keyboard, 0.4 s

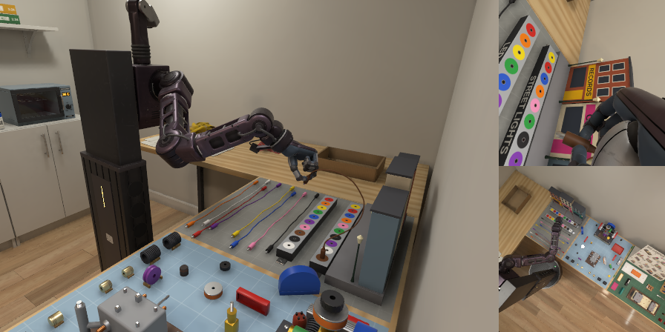R 166 310 735, 32 84 -44, 84 -4 53, 0, tips 15 31 90, 15 49 91, 5 38 53, -8 36 47, -18 35 43. Base. Camera 490, 1 35 94, 100 -3 0

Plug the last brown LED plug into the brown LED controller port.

> a3 f40 s10 k13 q3 l10 x1
